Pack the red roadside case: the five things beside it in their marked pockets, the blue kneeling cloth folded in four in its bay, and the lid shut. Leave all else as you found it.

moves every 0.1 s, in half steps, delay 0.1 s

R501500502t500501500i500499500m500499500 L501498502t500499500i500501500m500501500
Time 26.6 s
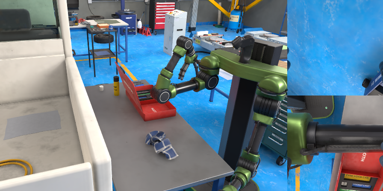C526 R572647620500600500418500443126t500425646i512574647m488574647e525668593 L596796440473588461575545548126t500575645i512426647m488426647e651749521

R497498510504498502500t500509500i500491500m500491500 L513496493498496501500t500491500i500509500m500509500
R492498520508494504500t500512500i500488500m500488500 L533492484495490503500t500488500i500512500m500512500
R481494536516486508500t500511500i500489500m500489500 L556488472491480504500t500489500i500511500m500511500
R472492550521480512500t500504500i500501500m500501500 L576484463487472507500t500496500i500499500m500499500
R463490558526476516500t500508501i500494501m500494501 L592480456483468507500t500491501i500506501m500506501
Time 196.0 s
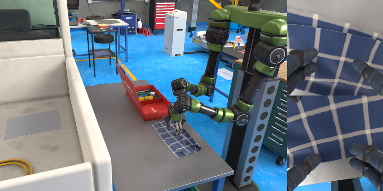C526 R556707572499600500480499598041t500471645i512528646m488528647e610681646 L542709549499600499447500585050t500534645i512467646m488467646e633678548

R537508432498542501500 L480494510500512500500
R527506449 L485496506500508500500
R516502471
hold
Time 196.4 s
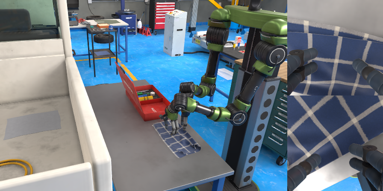C526 R562708562500600500512500599041t500471645i512528646m488528647e612681645 L538708550500600500453500588050t500534645i512467646m488467646e629677547

hold
hold
hold
hold
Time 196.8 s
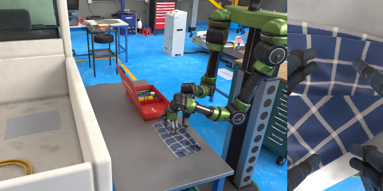C526 R563708560499600500512500599041t500471645i512528646m488528647e612681645 L538708550500600500453500588050t500534645i512467646m488467646e628676547

hold
L502500499
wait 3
R501518504500498500500 L505518497
R499538508500494500500 L507538493
R500554510 L507554493
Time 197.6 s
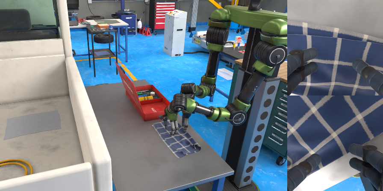C526 R563709561499600500512500599041t500471645i512528646m488528647e612681645 L538709550500600500453500588050t500534645i512467646m488467646e629676547

R500556507 L505556497
R501550504500498500500 L503550498
R500540503 L503540500
R501526502 L503526500
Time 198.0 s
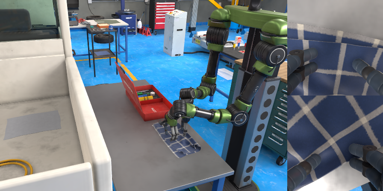C526 R562718562500600500509500600041t500471645i512528646m488528647e613681647 L539718549500600500453500588050t500534645i512467646m488467646e631677547

hold
hold
hold
Rt500503500i500497500m500496500 Lt500496500i500504500m500504500
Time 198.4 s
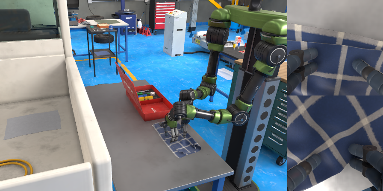C526 R562720562499600500509500600040t500471645i512528646m488528646e614681648 L539720549500600500453500588050t500534645i512467646m488467646e631677547

R501506502t500504500i500496500m500495500
Lm500505500
Rt500504500i500496500m500495500 Lt500496500i500504500m500504500
Rt500504500i500496500m500496500 L501506502t500496500i500504500m500504500
Ri500496501m500496501 Li500504501m500504501
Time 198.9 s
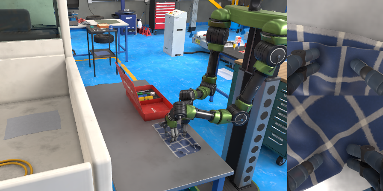C526 R562720562499600500509500600033t500474645i512524646m488524646e614681648 L539720549500600500453500588044t500531645i512470646m488471646e631677547

Rt500503501m500496501 Lt500496501i500504501m500504501
Rt500503501i500496501m500496501 Lt500496501i500504501m500504501
Rt500504500i500496500m500495500 Lt500496500i500504500m500505500
Rt500505500i500495500m500494500 Lt500495500i500505500m500505500
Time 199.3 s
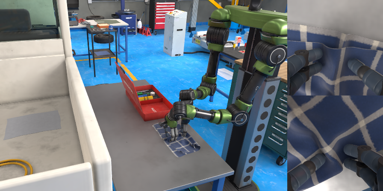C526 R562720562499600500509500600026t500477645i512521647m488519647e614681648 L539720549500600500453500588036t500527646i512474647m488474647e631677547

Rt500505500i500495500m500494500 Lt500495500i500505500m500506500
Rt500505500i500496500m500495500 L502506499t500495500
Rt500505500i500496500m500494500 Lt500495500i500504500m500505500
Rt500505500i500495500m500494500 Lt500496500i500504500m500505500
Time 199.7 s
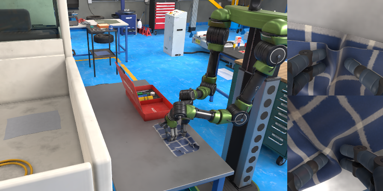C526 R562720561499600499509501600016t500481645i512515646m488513647e614681648 L539720549500600500453500588025t500522645i512479646m488480647e631677547

Rt500499500m500494500 Lt500496500i500504500m500505500
Rt500499500i500495500m500494500 Lt500496500i500504500m500505500
R504508502i500495500m500494500 Lt500496500i500504500m500505500
Rm500494500 Lt500496500m500505500
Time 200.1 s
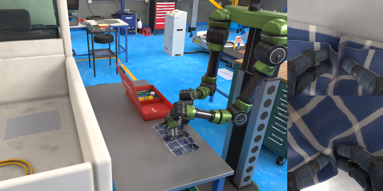C526 R562720562499600499509501600009t500483645i512511646m488507647e614681648 L539720549500600500453500588016t500517645i512483646m488485646e631677547

Ri500496500m500494500 Lt500496500i500504500m500505500
Ri500495500 Lt500496500i500504500m500505500
Lt500496500m500505500
Ri500495500 Lt500495500i500504500m500505500
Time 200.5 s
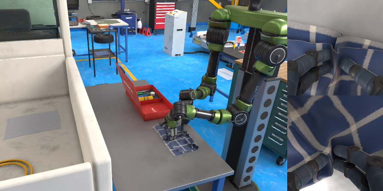C526 R562720562499600499509501600005t500482645i512507646m488502647e614681648 L539720549500600500453500588011t500515645i512487646m488488647e631677547

Ri500495500 Lt500501500i500504500m500506500
Rt500509497i500493497m500492496 Lt500501500m500506500
Rt500520492i500487493m500485492 Li500504500m500506499
Rt500527486i500481489m500480488 Li500505500m500501499
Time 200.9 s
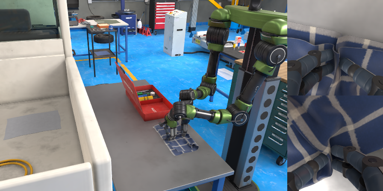C526 R562720562499600500509501600002t500482645i512502647m488500647e614681648 L539720549500600500453500588005t500514645i512490646m488493647e631677547

R502504503i500484490
R502506503t500523488 Li500505500m500499500
Ri500485491 Li500505500
L503504500i500505500
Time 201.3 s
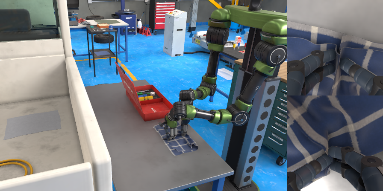C526 R562720562499600500509500600000t500487643i512499644m488498645e614681648 L539720549500600500453500588004t500515645i512494647m488494646e631677547

R501508502 L503506500t500494498i500504498m500504498
Lt500484493i500511494m500512495
Lt500475487i500518490m500519491
R502506503 Lt500474486i500519489m500520490
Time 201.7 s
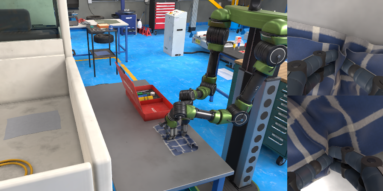C526 R562720561500600499509501600000t500487643i512499644m488498645e614681648 L539720549499600500453500588001t500514645i512496646m488495646e631677547

hold
Lm500518490
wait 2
R502488503 L503486500
R502466503 L503466500
R505436507498496504500 L507434503498496501500
R509410509496490508500 L511408505496490505500
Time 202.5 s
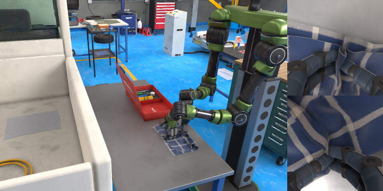C526 R562719562500600500509500600000t500487643i512499644m488498645e614681648 L539719549500600500453500588000t500513644i512497645m488497645e631677547

R516396518490482514500 L520394510494480509500
R520390525488476518500 L527390513492474513500
R522390531486472522500 L530390515490468514500
R520392532486470525500 L532392514489466515500
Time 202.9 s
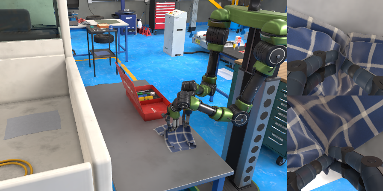C526 R564704564494600495501505600000t500487643i512499644m488498645e614681649 L541703550496600497446500584000t500513644i512497645m488497645e633678548

R520396532486470525500 L530396515489466515500
R519400530487472524500 L529402513490468514500
R517420524488476518500 L523420511492474513500
R513442518492482513500 L517440507494480509500
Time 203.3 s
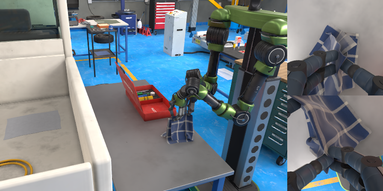C526 R566687568482597485484512598000t500488643i512499644m488498645e617682652 L545687552488599490432499573000t500512644i512497645m488497645e636679550

R508468511496490508500 L511466505
hold
hold
R503496500
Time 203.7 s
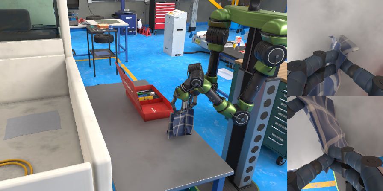C526 R568679571477595480476514596000t500488643i512499644m488498645e617682653 L547679553485598487426498567000t500512644i512497645m488497645e636679551

hold
R503498500
hold
hold
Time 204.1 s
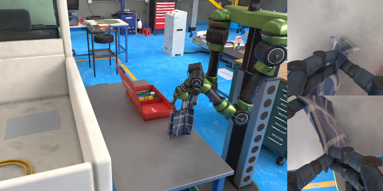C526 R568679571477595480476514596000t500488643i512499644m488498645e617682653 L547679553486598486426498567000t500512644i512497645m488497645e636679551

hold
hold
hold
hold
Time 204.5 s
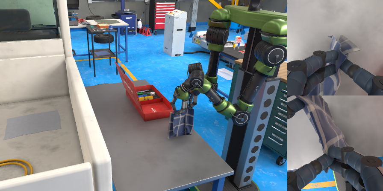C526 R568679571477595480476514596000t500488643i512499644m488498645e617682653 L547679553486598486426498567000t500512644i512497645m488497645e636679551

hold
hold
hold
hold
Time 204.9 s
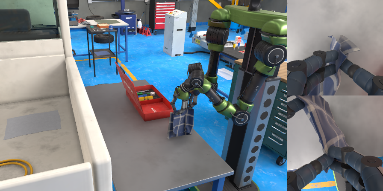C526 R568679571477595480476514596000t500488643i512499644m488498645e617682653 L547679553486598486426498567000t500512644i512497645m488497645e636679551

B501500494
B504500481
B507500463
B510500447
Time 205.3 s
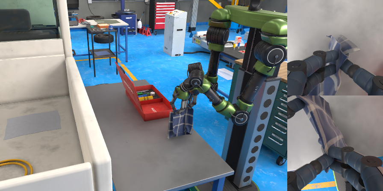C526 R567679572476595481478514596000t500488643i512499644m488498645e618682653 L546679555485598487427498568000t500512644i512497645m488497645e634679551

B511499436
B513499431
B513499431
B512500436
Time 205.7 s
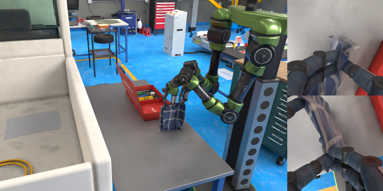C526 R557679587474595485494514599000t500488643i512499644m488498645e621682658 L533679573483598490440498580000t500512644i512497645m488497645e620679555

B509500446
B507500461
B504500478
hold
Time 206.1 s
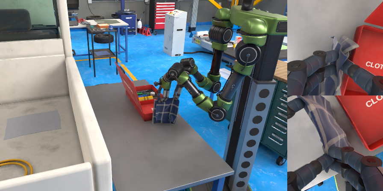C526 R550679602472595489510514599000t500488643i512499644m488497645e625682662 L525679592482598492453498588000t500512644i512497645m488497645e608679560

hold
B500500500
hold
hold
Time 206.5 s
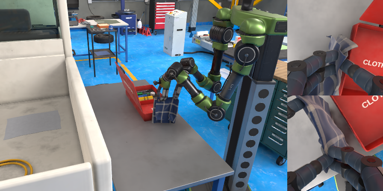C526 R550679603471595490511514598000t500488643i512499644m488497645e626682662 L525679593482598492454498589000t500512644i512497645m488497645e607679561

hold
hold
hold
R502500503 L502500503
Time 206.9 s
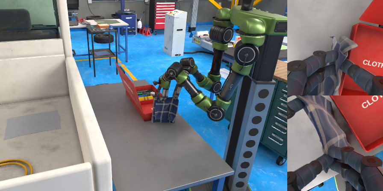C526 R550679603471595490511514598000t500488643i512499644m488497645e625682662 L525679594482598492454498589000t500512644i512497645m488497645e607679561

R494510522 L494510522
R484522546501500502500 L484522546501500502500
R475534572504500502500 L474534573504500502500
R470542588 L468542589505500504500
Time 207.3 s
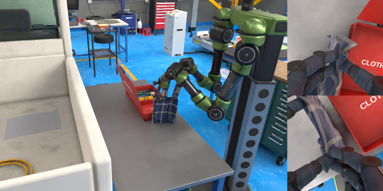C526 R549681606471595490511514598000t500488643i512499644m488497645e627682663 L524680596482598493454498589000t500512644i512497645m488497645e606679561

R465546596504500502500 L465548596506500505500
R464550597504500502500 L464552597506500505500
R461556594505500504500 L463558593505500504500
R462560591 L460560592507500503500
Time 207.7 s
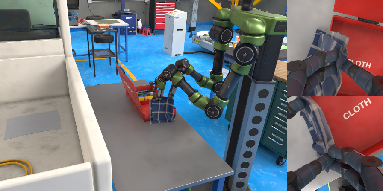C526 R543688620470595492511512599000t500488643i512499644m488497645e632682665 L518688611480598495454495589000t500512644i512497645m488497645e604678565

R461564590507500503500 L461562590507500503500
R461564590 L461562590507500503500
R460560592 L460558592
R459554593 L459554593
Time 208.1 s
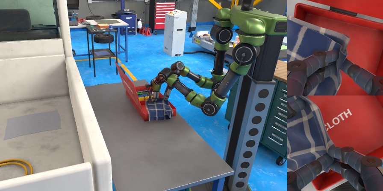C526 R537698635469595494510510599000t500488643i512499644m488497645e634681664 L511698626479598498454492588000t500512644i512497645m488497645e600676570

R457548595 L455548596
R458546592 L456546590
R468544565 L468544565
R482542533 L482542533
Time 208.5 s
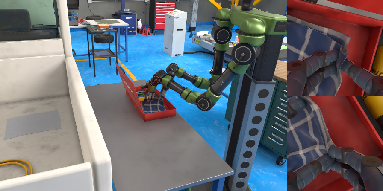C526 R529707650469595494510509599000t500488643i512499644m488497645e630682663 L504706641479598498454492588000t500512644i512497645m488497645e593671578

R496542498 L494542499
R504538478 L503540476
R508536470 L507536468502500503500
R507530473501500502500 L506530471
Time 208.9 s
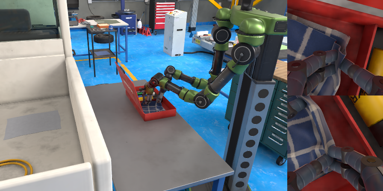C526 R527714654469595495511509599000t500488643i512499644m488497645e629682663 L502714644479598499454491588000t500512644i512497645m488497645e592670580

R506520481 L504518482
hold
hold
hold
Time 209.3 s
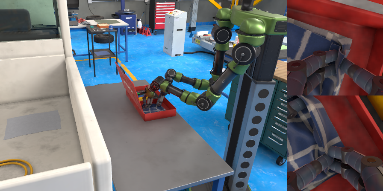C526 R527717650468595495511509599000t500488643i512499644m488497645e631682663 L502717641478597500454490588000t500512644i512497646m488497645e594672577

R502500499m500483489 L500502497499500498500t500476487i500518490m500516491
Rt500513494i500495496m500493495 Lt500489494i500504496m500503497
R501498502t500497500i500513501m500513500 L500500500t500515501i500477502m500476503
R501494502t500486502i500521502m500525502 L500496500t500532502i500458501m500458502
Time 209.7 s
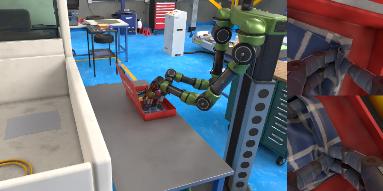C526 R527717650468595495511509599000t500488643i512500644m488498645e631682663 L502717641478598499454491588000t500512644i512495645m488496645e594672577

R499482506t500483503i500525502m500523501 L499484506t500537502i500458501m500457502
R497468510t500485503i500521502m500523501 L499472508t500528501m500461498
R496452515t500494501i500511501m500511500 L498458514t500513499i500487499m500472496
R495436521 L494444516m500488498
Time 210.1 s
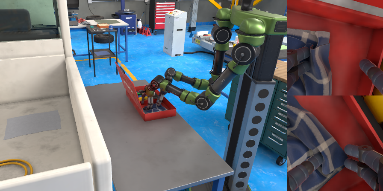C526 R527715651469595495511509599030t500474645i512522646m488520646e631682663 L502716642478598499454491588072t500545646i512456647m488456647e593671578

R495414528501502502500 L494418522m500502500
R498396538501504502500 L489392525500504500500m500508502
R511402563503510505500 L485374523496510498500m500508502
R530422589504518509500 L479364515493520497500m500505501
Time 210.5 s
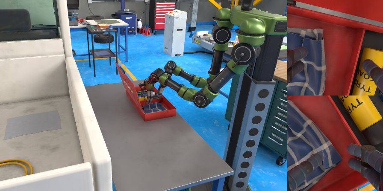C526 R526703655468595496511509599037t500472646i512526646m488526646e626682664 L501705645478598499455491589082t500549645i512452647m488447646e590669581

R546444609505522511500 L473362507489528495500
R556456620507526513500 L468360500488534497500
R563460622507526513500 L462362495488538497500
R564462624508528514500 L457366489486540498500
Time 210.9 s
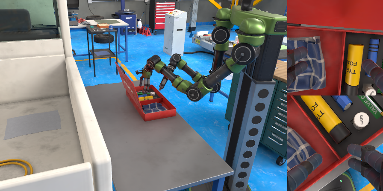C526 R533692674462592502523507597037t500472646i512526646m488526646e629682663 L496680647480598497469497595080t500549645i512452647m488452647e580661586

R567462622508528514500 L450370482484542499500
R567462622509528516500 L445374475483544500500
R569462620510530515500 L439382470484544502500
R569462620512530516500 L436390465484544502500
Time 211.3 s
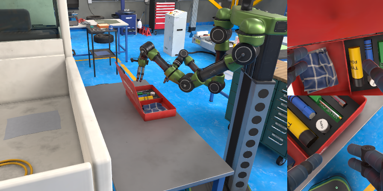C526 R543685694455589511537507593037t500472646i512526646m488526646e633681660 L487660644479597493492505600080t500549645i512452647m488452647e567648591

R569462620512530516500 L432402463486544500500
R569462620512530516500 L427412456485544503500
R570464622510530517500 L423428451485546503500
R569466618510528517500 L423442447486544505500
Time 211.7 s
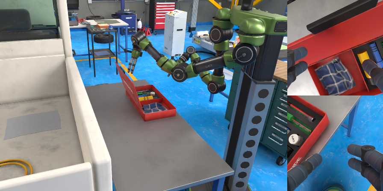C526 R553679714450583524551506586037t500472646i512526646m488526646e632681657 L476644639476597490516514598080t500549645i512452647m488452647e555631592

R564470604510526515500 L432462450488538504500
R553476585509522513500 L444476456491530504500
R536484553 L466488470494520502500
L483494483
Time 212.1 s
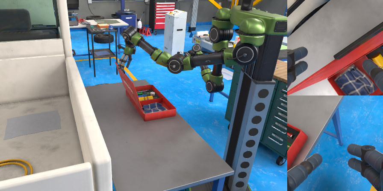C526 R563675730447578534561507579037t500472646i512526646m488526646e629682659 L465639631472595489536521591080t500549645i512452647m488452647e547617589

R509496509
hold
hold
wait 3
R502496496 L505498497
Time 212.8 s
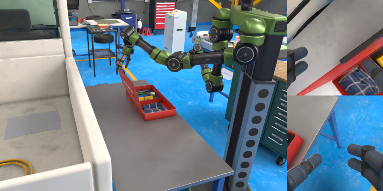C526 R564674733447577536563507578037t500472646i512526646m488526646e629682659 L463638630471595489539522590080t500549645i512452647m488452647e546614589

hold
hold
R502498496
L502498496
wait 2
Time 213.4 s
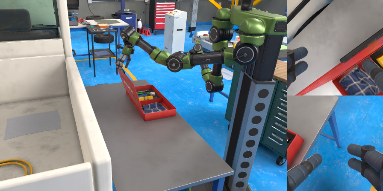C526 R564674732447577536563507578037t500472646i512526646m488526646e629682659 L463638630471595489538522590080t500549645i512452647m488452647e546615589

R480510468494502495500t500492500i500509500m500509500
R455522437486506488500t500483500i500517500m500517500
R431532404480506482500t500479500i500521500m500521500
R424536387478508479500
R423536378478508479500
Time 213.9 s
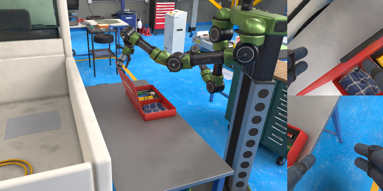C526 R558677725452581533565508576063t500459646i512539647m488539647e631681657 L463638630471595489538522590080t500549645i512452647m488452647e546614588

R423536375478508479500
R425536371476508480500
R427534370476508480500
R429534369479510481500
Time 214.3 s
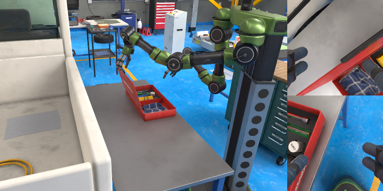C526 R546683706464590524569508571080t500451646i512548647m488548646e634681658 L463638630471595489538522590080t500549645i512452647m488452647e546614588

R430534368479510481500 L503498498
R433532366480512482500
R437530363480512482500
R442528360483514483500
